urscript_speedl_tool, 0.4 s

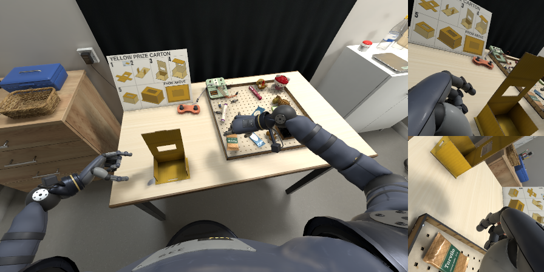R 139 550 398, -7 94 34, -100 -9 2, 53, tips 15 0 124, 15 93 126, 6 43 74, -10 40 66, -22 39 60. L -284 525 241, 89 44 13, 12 5 -99, 53, tips 15 -1 124, 15 -93 126, 7 -44 74, -10 -40 66, -21 -39 59. Head -7 54. Camera 1390, 0 81 58, 100 0 0

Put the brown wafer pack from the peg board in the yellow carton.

speedl(in_tool([0.000, 0.000, 0.000, 0.00, 0.00, 0.00]), a=5) # right
rq_move(114) # right
set_thumb([0.000, 0.000, 0.000]) # right
set_index([0.000, 0.000, 0.000]) # right
set_middle([0.000, 0.000, 0.000]) # right
set_ring([0.000, 0.000, 0.000]) # right
set_little([0.000, 0.000, 0.000]) # right
speedl(in_tool([0.000, -0.059, 0.016, -0.18, 0.60, -1.29]), a=5) # left
rq_move(115) # left
set_thumb([0.000, 0.000, 0.000]) # left
set_index([0.000, 0.000, 0.000]) # left
set_middle([0.000, 0.000, 0.000]) # left
set_ring([0.000, 0.000, 0.000]) # left
set_little([0.000, 0.000, 0.000]) # left
set_head([0.00, 0.00])
